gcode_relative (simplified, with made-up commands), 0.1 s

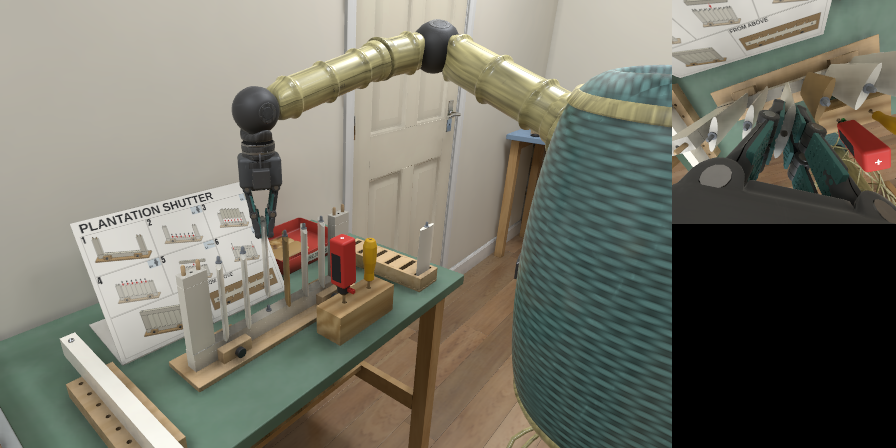R 693 16 256, 0 0 -100, -71 -70 0, 11. Base. Camera 114 673 623, 48 -78 -39, -85 -53 0

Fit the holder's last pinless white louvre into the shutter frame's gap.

G91 G1 X0.1 Y-0.2 Z-5.6 A0.0 B0.0 C0.0 S0.0
